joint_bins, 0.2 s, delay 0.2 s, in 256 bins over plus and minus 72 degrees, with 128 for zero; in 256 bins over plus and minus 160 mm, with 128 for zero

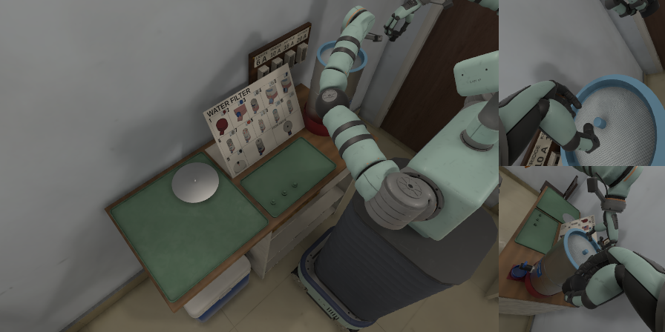R joints 98 100 -84 96 160 -84 -25, 430 -370 1221, 0 0 -100, 46 89 0, 25, tips 13 19 105, 18 57 105, 4 56 105. L joints 97 0 -49 53 82 -83 48, 523 -218 1177, 5 -5 -100, -71 70 -7, 18, tips 14 -18 90, 14 -61 92, 6 -37 62. Torso joints 323. Base. Camera 31 680 1870, 41 -37 -83, -67 -75 0

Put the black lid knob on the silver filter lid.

128 128 128 128 128 128 128 30 128 128 128 128 128 128 128 128 128 125 127 126 128 125 131 127 58 128 128 128 128 128 128 128 128 128 128 128 128 128
